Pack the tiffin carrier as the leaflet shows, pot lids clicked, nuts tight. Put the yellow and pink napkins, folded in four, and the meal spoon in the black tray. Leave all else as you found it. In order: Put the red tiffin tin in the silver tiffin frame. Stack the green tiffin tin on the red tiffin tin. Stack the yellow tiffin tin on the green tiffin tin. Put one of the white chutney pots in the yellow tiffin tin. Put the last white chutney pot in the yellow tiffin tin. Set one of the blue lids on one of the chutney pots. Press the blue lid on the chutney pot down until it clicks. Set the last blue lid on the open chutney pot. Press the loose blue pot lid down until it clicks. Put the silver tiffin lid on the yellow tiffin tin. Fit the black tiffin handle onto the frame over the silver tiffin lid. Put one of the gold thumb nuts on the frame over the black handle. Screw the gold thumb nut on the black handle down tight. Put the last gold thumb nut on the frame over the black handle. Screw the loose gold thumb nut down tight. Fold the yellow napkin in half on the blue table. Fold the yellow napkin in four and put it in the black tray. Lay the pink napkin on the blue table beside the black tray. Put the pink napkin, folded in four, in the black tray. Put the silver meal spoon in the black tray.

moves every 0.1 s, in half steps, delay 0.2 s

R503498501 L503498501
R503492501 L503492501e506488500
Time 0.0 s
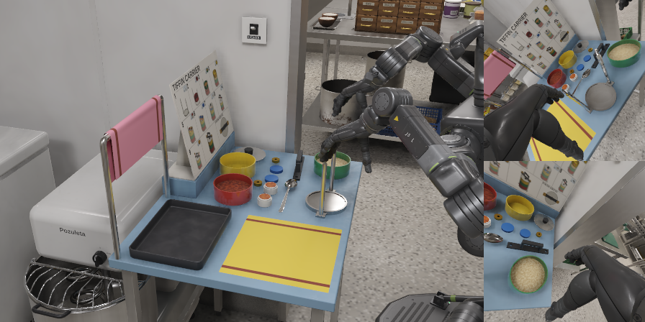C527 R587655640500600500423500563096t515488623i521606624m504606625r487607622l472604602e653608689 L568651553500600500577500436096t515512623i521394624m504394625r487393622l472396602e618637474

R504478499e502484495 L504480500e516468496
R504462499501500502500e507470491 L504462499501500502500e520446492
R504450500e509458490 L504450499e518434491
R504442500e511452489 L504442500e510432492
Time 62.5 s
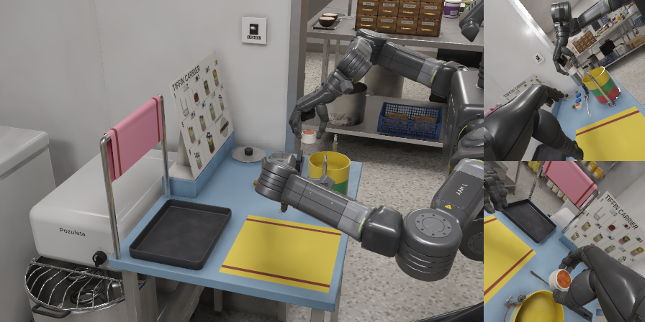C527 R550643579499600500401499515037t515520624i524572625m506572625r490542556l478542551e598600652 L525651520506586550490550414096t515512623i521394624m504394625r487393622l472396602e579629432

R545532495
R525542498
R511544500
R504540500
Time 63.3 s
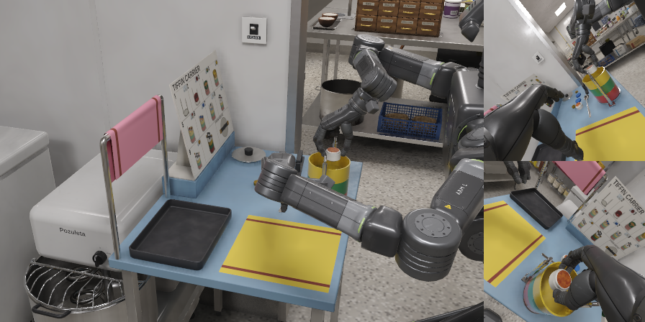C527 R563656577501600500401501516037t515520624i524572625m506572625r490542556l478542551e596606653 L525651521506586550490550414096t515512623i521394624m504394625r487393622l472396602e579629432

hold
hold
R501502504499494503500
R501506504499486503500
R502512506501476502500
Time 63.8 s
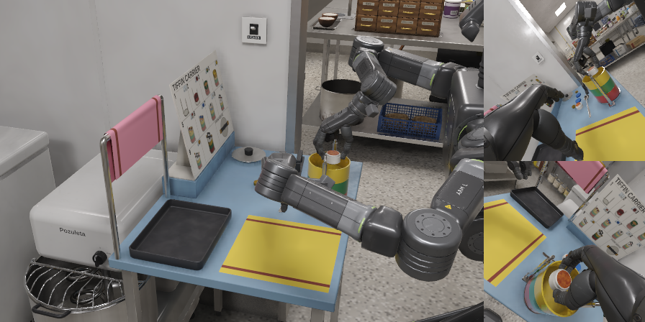C527 R563657577500600500401500516037t515520624i524572625m506572625r490542556l478542551e597606653 L525651520506586550490550414096t515512623i521394624m504394625r487393622l472396602e579629432

R502516506501472502500
R502518506501476502500
R501518504499484503500
R501522502
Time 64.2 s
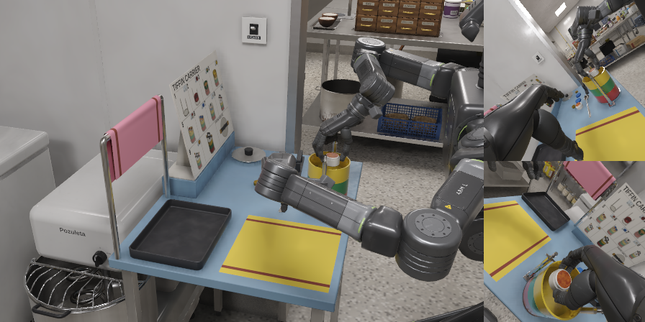C527 R562661578499600500400499499037t515520624i524572625m506572625r490542556l478542551e600609658 L525651521506586550490550414096t515512623i521394624m504394625r487393622l472396602e579629432

R503524501500498500500
R503522501t502511498i499494499r500501500
R503522501
R503518501
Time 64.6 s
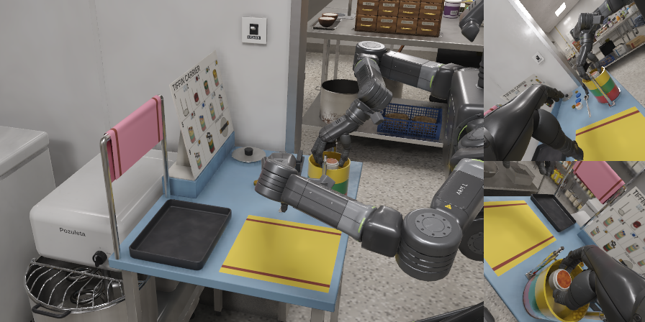C527 R562666578498600500400498494037t515520624i524572625m506572625r490542556l478542551e600613659 L525651520506586550490550414096t515512623i521394624m504394625r487393622l472396602e579629432

R503512501
R503508501
R503506501
R503504501
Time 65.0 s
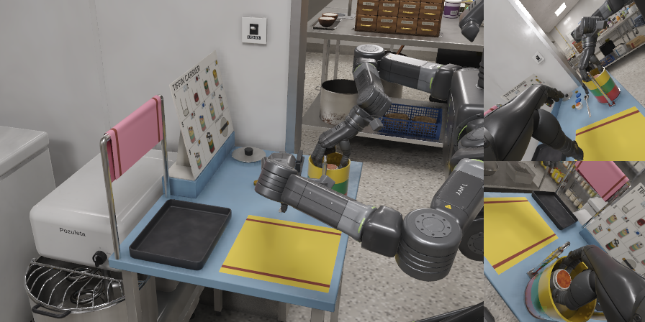C527 R562669578499600500400499494037t516520624i524572625m506571625r490543556l478542551e600615659 L525651520506586550490550414096t515512623i521394624m504394625r487393622l472396602e579629432

hold
hold
hold
Rt500506499i499497499m500497499
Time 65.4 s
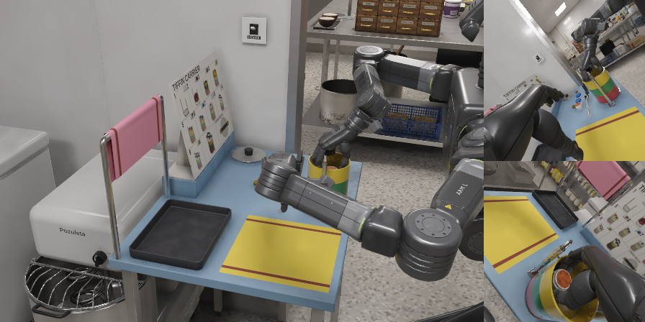C527 R562670578499600500400499494037t516520624i524572625m506571625r490543556l478542551e600615659 L525651520506586550490550414096t515512623i521394624m504394625r487393622l472396602e579629432

Rt500499500i500499500m500499500
Ri500501500m500501500
Rt500499500i500502500m500502500
Rt500499500i500503500m500503500
R501500502t500498500i500503500m500503500
Rt500497500i500503500m500503500
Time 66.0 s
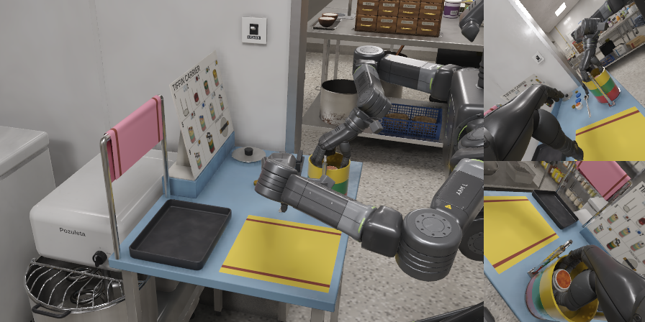C527 R562670578499600500400499494041t516517624i524574625m506574626r490543556l478542551e600615659 L525651520506586550490550414096t515512623i521394624m504394625r487393622l472396602e579629432

Rt500499500
R503498501i500502500
Ri500502500
hold
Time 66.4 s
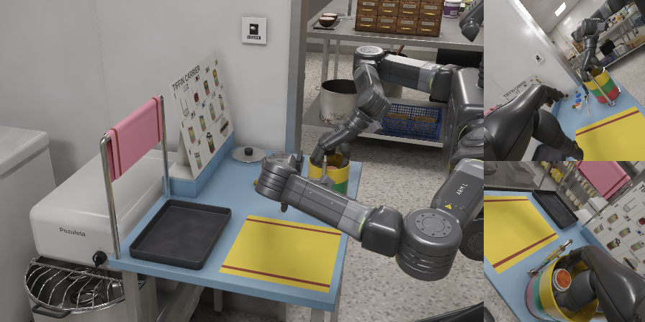C527 R562671579498600500400499494046t516516624i524576625m506577626r490543556l478542551e600616659 L525651521506586550490550414096t515512623i521394624m504394625r487393622l472396602e579629432

hold
R503490501
R503482501i501501500
R503472501i501501500
R503468501i500501500m500501500r500499502l500499501
R503464501l501498503
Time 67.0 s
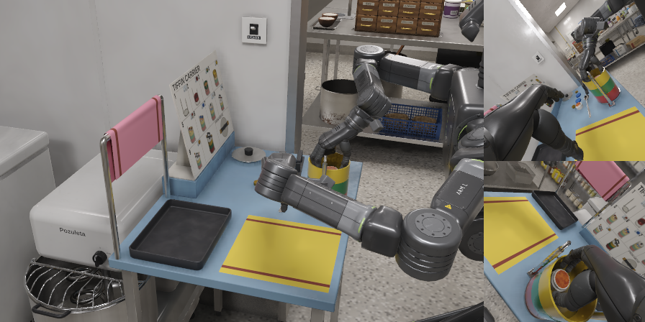C527 R562668578499600500400499494046t516516624i524578625m506577626r490543556l478542551e600614659 L525651520506586550490550414096t515512623i521394624m504394625r487393622l472396602e579629432

R501462502t499500500r500498506l501498506
R501448502r500499504l500499504
R501432502l500500502
R501420502r500500502l500500502
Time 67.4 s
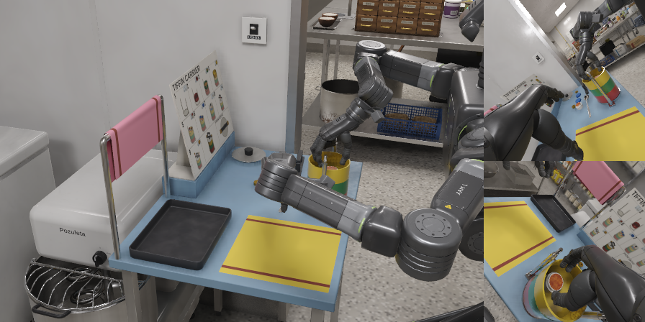C527 R562661578498600500400499494047t516516624i524578625m506578626r490541560l478540555e601609659 L525651520506586550490550414096t515512623i521394624m504394625r487393622l472396602e579629432

R498420505
R486434512500504500500r500500502
R470454521500508500500r500500502l501500502
R452478532500514500500r500500502
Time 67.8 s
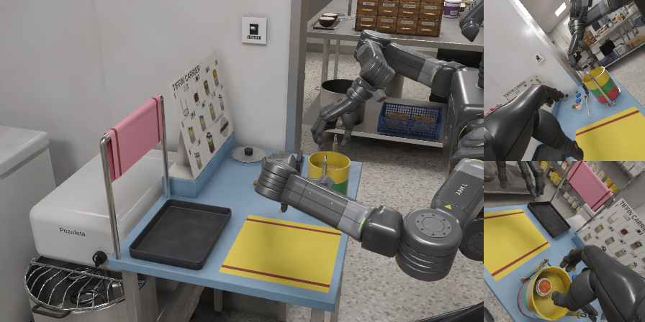C527 R561645579498600500400498494047t515516624i524578625m506578626r490541563l478540558e603600659 L525651520506586550490550414096t515512623i521394624m504394625r487393622l472396602e579629432

R439498542499518498500r500500502
R432510545499520498500l500499501
R428514546500520500500
R428514546501520502500
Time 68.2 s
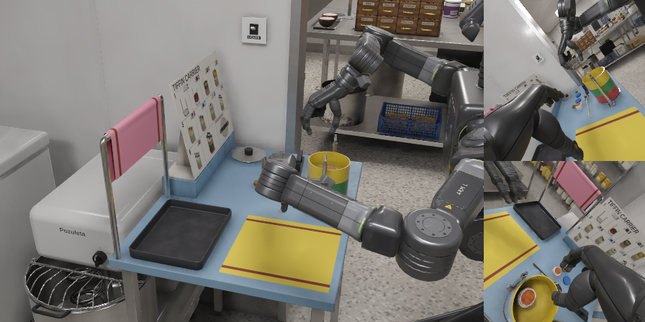C527 R550642586500600500400500505047t515516624i524578625m506578626r490541565l479540559e603601659 L525651520506586550490550414096t515512623i521394624m504394625r487393622l472396602e579629432

R430512545500520500500
R435512543500520500500
R444510538500518500500
R459506527501512502500
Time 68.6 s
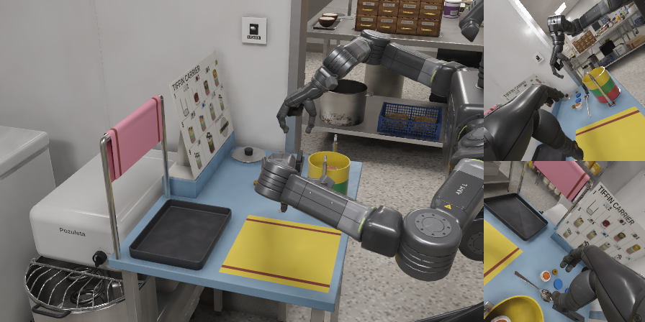C527 R534645595501600500402501520047t515516624i524578625m506578626r490541566l478539560e601603657 L525651520506586550490550414096t515512623i521394624m504394625r487393622l472396602e579628432

R473504519501508502500
R487502512
hold
hold
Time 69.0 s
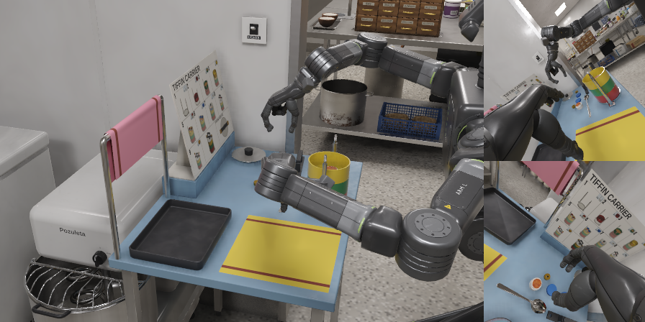C527 R526647600501600500404500528047t515516624i524578625m506578626r490541566l478539560e599604656 L525651520506586550490550414096t515512623i521394624m504394625r487393622l472396602e579628432

hold
Rt500499500i500501500
Rt499493501i498508501m499490495
Rt499484501i495518501m499474479
Rt500477499i494523499m500468460
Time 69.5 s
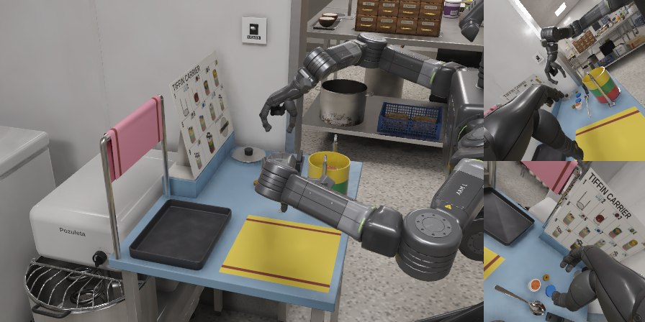C527 R526647600500600500404500528049t515514624i523580626m506575625r490541566l478539560e599605656 L525651520506586550490550414096t515512623i521394624m504394625r487393622l472396602e579628432

Rt501479498i494519497m500479461
Ri496510497m501491474
Rm501499488
Rm501499494
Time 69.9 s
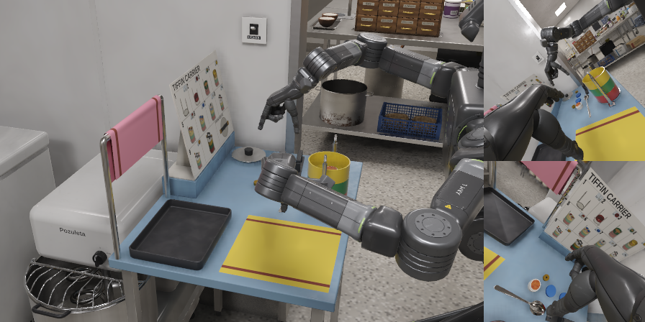C527 R526647600500600500404500528070t515489623i516605624m506544581r490541566l478539560e599605656 L525651520506586550490550414096t515512623i521394624m504394625r487393622l472396602e579628432

Rm500500496
hold
hold
hold
hold
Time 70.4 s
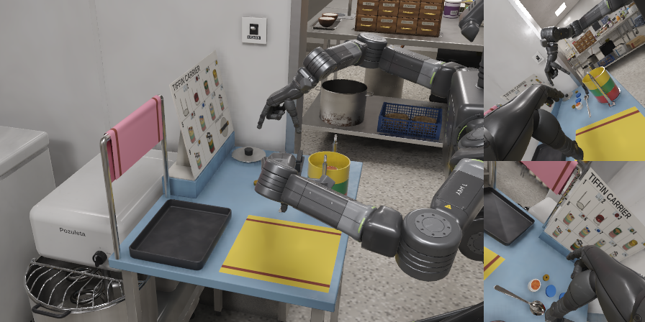C527 R526647600500600500404500528072t515488623i516606623m506543574r490541566l478539560e599605656 L525651520506586550490550414096t515512623i521394624m504394625r487393622l472396602e579628432

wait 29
R503506501498502501500t500501501i500498501
R501516502t500502501i500496502
R499528503t500504501
R497534503500502500500i500495501
R497538503t499503501
R497538503t499507502i499493502m500500499r500500499l501500499
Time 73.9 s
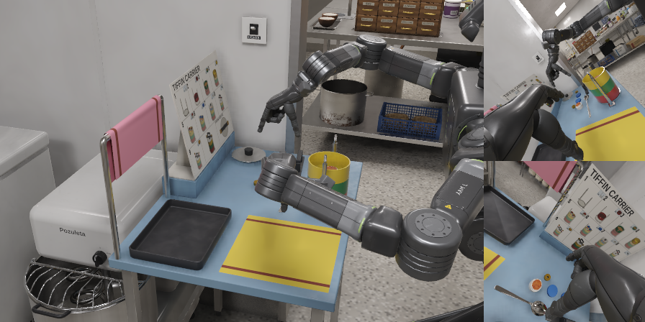C527 R525651601500600500404500529067t516491624i516602625m506543574r490541566l478539560e599607656 L525651520506586550490550414096t515512623i521394624m504394625r487393622l472396602e579628432

R497538503500502500500t500503500i500497500m501500500r500499500l501500500
R497538503t500501500m501500500
R496536501501502502500t500503500i500495500m500500499r500500499l500501499
R497538503t500501499i500503498m499500500r500500501l500501500
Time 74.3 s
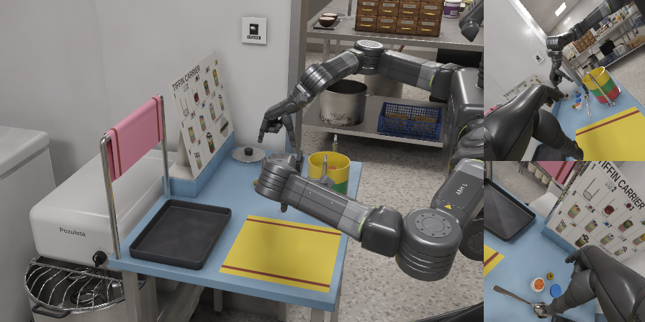C527 R524660601501600500405501530058t515496625i515595627m506543574r490540565l479539560e598612656 L525651520506586550490550414096t515512623i521394624m504394625r487393622l472396602e579628432

R497538503500502500500t500503500i500500498r500500501
R497536503t500504499i500500497m500500501r500500501l500500501
R499538503500502500500i500498498
R497538503t500506500
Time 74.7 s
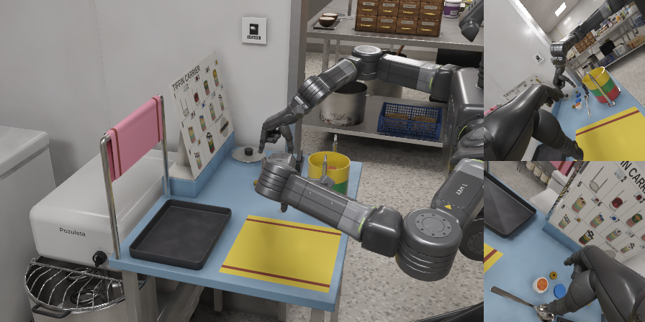C527 R523668601500600500405500531054t515498625i515591627m506543574r490540566l479540560e597616655 L525651520506586550490550414096t515512623i521394624m504394625r487393622l472396602e579628432

R497538503t500505500i500496500
R497536503498502501500t500506500i500495500
R499536503i500495500
R499536503t500505500i500497500
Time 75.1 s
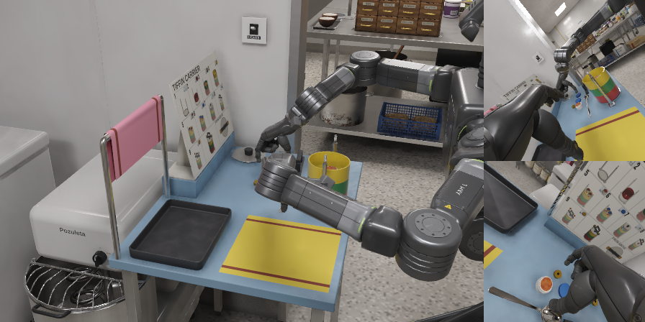C527 R522677602500600500405500532046t515505624i515588625m506543574r490540566l478539560e597620654 L525651520506586550490550414096t515512623i521394624m504394625r487393622l472396602e579628432

R499536503t500504500i500495500m500500499r500500499l500500499
R501534502t500501500i500499500m500501500r500501500l501500500
R502524499t500503500i500496500m500500499r500500499
R504518500t499500500i500501500m500500501r500500501
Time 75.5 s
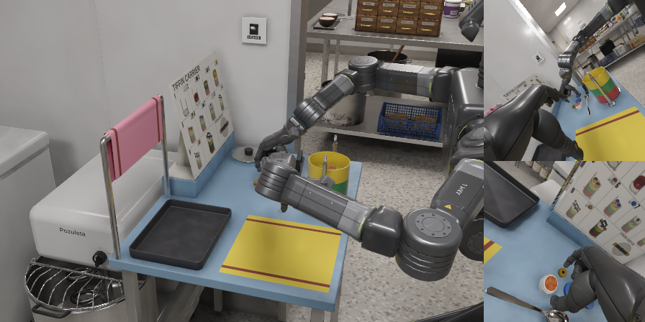C527 R521685602500600500406501533038t515510624i515582625m506543574r490540566l478539559e596624654 L525651520506586550490550414096t515512623i521394624m504394625r487393622l472396602e579628432

R503508501t500500501
Rt500499500
hold
hold
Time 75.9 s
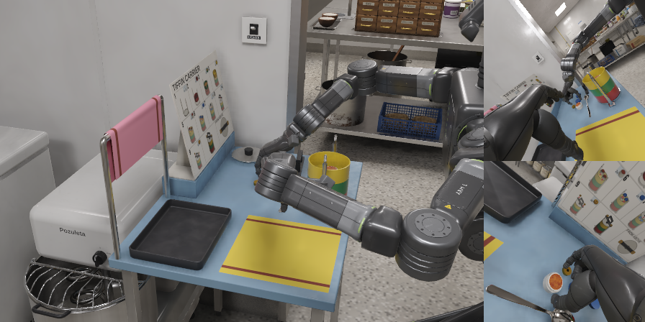C527 R521688602500600500406501533038t515510625i515583625m506544575r490540566l479539560e596626653 L525651520506586550490550414096t515512623i521394624m504394625r487393622l472396602e579628432

R503504501
R503512501
R503522501
R501526502
R501526502
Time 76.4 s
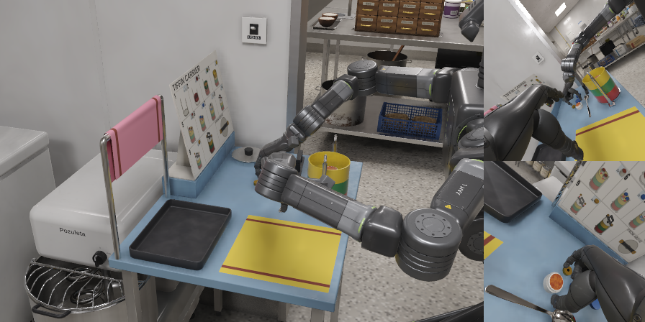C527 R521690602500600500406500533038t515510624i515583625m506544575r490540567l479539560e596627653 L525651520506586550490550414096t515512623i521394624m504394625r487393622l472396602e579628432

R503522501
R503516501
R503512501
hold
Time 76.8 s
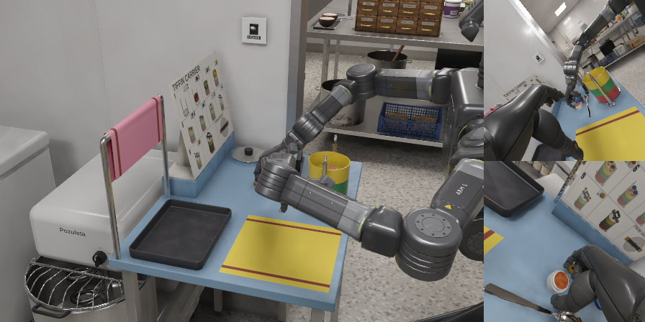C527 R521696602500600500406501533038t515510624i515583625m506544575r490540567l479539560e596630652 L525651520506586550490550414096t515512623i521394624m504394625r487393622l472396602e579628432

hold
hold
Rt500505500i499495500
hold
Rt500505500i500495500
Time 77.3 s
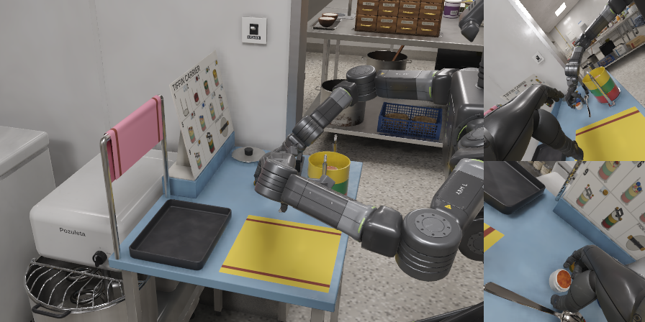C527 R521697602500600500406500533038t515510624i515583625m506544575r490540567l479539560e596630652 L525651520506586550490550414096t515512623i521394624m504394625r487393622l472396602e579628432

Rt500504500i500495500
Rt500504500i500495500
Ri500495500
Rt500504500i500495500
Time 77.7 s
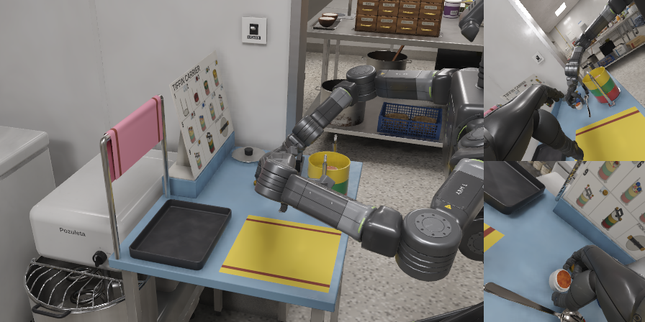C527 R521697602500600500406500533029t515516624i515576625m506544575r490540567l479539560e596630652 L525651520506586550490550414096t515512623i521394624m504394625r487393622l472396602e579628432

Rt500501500i500498500
Rt501505499i501495499m500500499r500500499l500500499
Rt501510498i501490498m500500497r500500497l500500497
Rt501512498i501489498
Rm500500497r500500497
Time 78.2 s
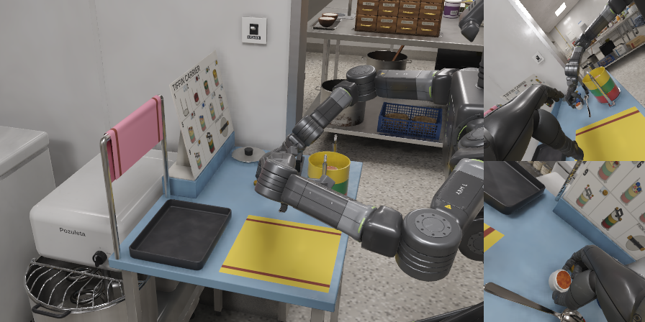C527 R521697602500600500406500533025t515518624i515573625m506544574r490540566l479539559e596630652 L525651520506586550490550414096t515512623i521394624m504394625r487393622l472396602e579628432

Rt501512499i502488498m500500497r500500497l501500498
Rm500500497r500500497l501500498
Ri501488498m500500497r500500497l501500498
Rt501511498m500500497r500500497l500500498
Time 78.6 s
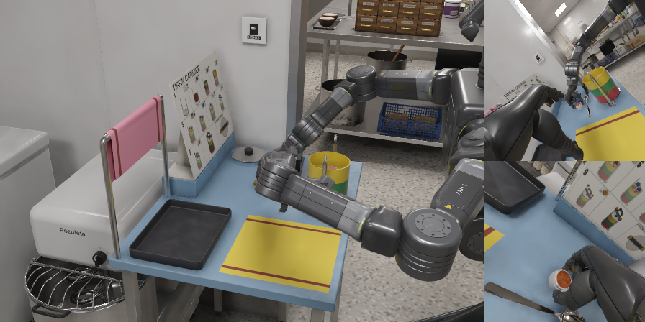C527 R521697602500600500406500533024t515519625i516572625m506544570r490540562l479540556e596630652 L525651520506586550490550414096t515512623i521394624m504394625r487393622l472396602e579628432

hold
Rm500500497r500501497l500500498
R503492501
R503484501m500500497l500501498
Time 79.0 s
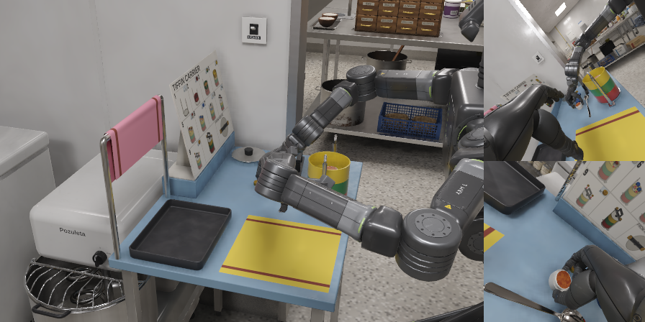C527 R521697602500600500406500533024t515519624i515572625m506544566r490540559l479540554e596630652 L525651520506586550490550414096t515512623i521394624m504394625r487393622l472396602e579628432

R501472502
R503460501m500501498r499501499
R503436501
R503416501r499501499l500501499
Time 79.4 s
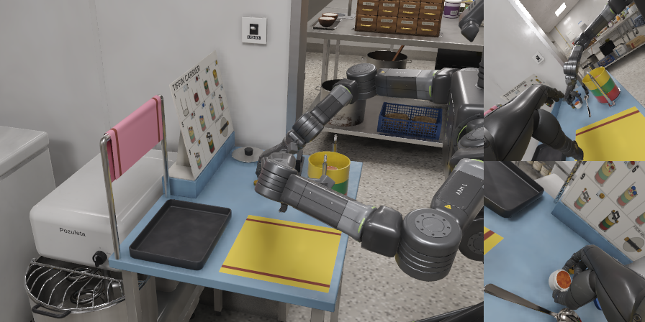C527 R521692602500600500406500533024t515519624i515572625m506544563r490541557l479541552e596628653 L525651520506586550490550414096t515512623i521394624m504394625r487393622l472396602e579628432

R503408501
R503408501
R501408502t500512498r500502499
R503408501
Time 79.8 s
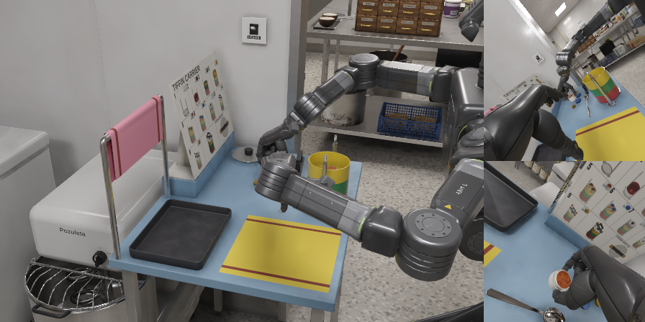C527 R521674602500600500406500533024t515519624i515572625m506545563r490542556l478542551e597618654 L525651520506586550490550414096t515512623i521394624m504394625r487393622l472396602e579628432

R504410500
R506412500
R513420499
R522432496
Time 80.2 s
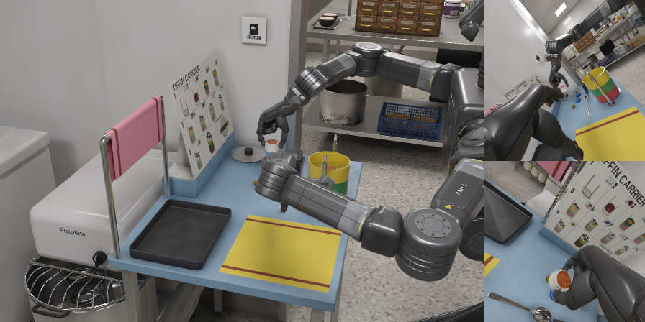C527 R521655602500600500406500533024t514519624i515572625m506545563r490543555l478542551e597609654 L525651520506586550490550414096t515512623i521394624m504394625r487393622l472396602e579628432

R538448491500490500500
R549460487500478500500
R562476484500470500500
R574486479500468500500
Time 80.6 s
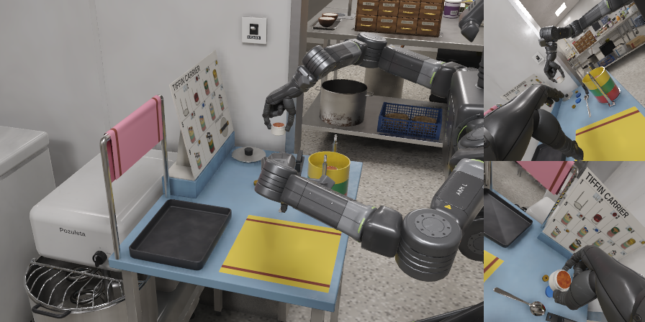C527 R528644600500600500403500526024t514519624i515572625m506545563r490543555l478542551e600603657 L525651520506586550490550414096t515512623i521394624m504394625r487393622l472396602e579628432

R584496477500466500500e535492533
R585500477500466500500e537496533
R587502476500466500500
R583506475499468498500
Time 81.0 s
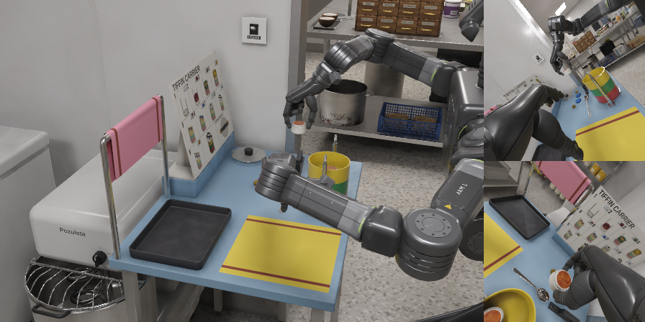C527 R544643595500600500400500502024t514519624i515572625m506545563r490543555l478542551e608602664 L525651521506586550490550414096t515512623i521394624m504394625r487393622l472396602e579628432

R568514481499472498500
R551526486499478498500
R529538493499488498500
R516544498
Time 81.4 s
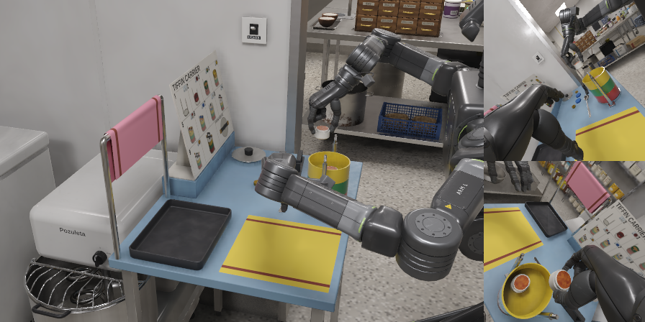C527 R558646591500600500402500482024t514519624i515572625m506545563r490543555l478542551e613605669 L525651520506586550490550414096t515512623i521394624m504394625r487393622l472396602e579629432

R506544500
R503538501
R503532501
R503522501
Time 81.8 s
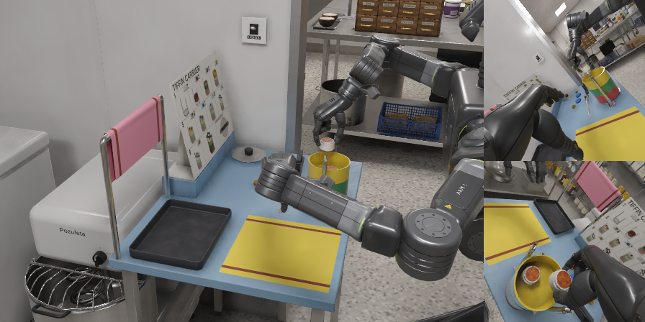C527 R560655590501600500402501480024t514519624i515572625m506545563r490543555l478542551e613610669 L525651520506586550490550414096t515512623i521394624m504394625r487393622l472396602e579629432

R503510501
hold
hold
R503504501
